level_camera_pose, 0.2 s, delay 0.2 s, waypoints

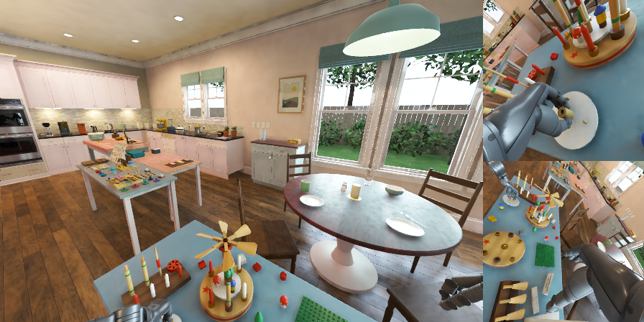R 413 345 184, 0 100 0, -47 0 88, 96, tips 15 -12 123, 21 106 124, 4 106 125, -13 107 122, -28 104 102. L -273 730 411, 0 100 0, -14 0 -99, 15, tips 15 -31 124, 23 -61 125, 7 -61 125, -10 -40 64, -21 -39 57. Base. Head 7 16. Camera 771, 0 28 96, 100 0 0
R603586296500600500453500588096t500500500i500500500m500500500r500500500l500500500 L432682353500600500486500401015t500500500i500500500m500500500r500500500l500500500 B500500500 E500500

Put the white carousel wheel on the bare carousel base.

L443665347500600500486500401001t501490497i499506498m500505498r500500495l501499497
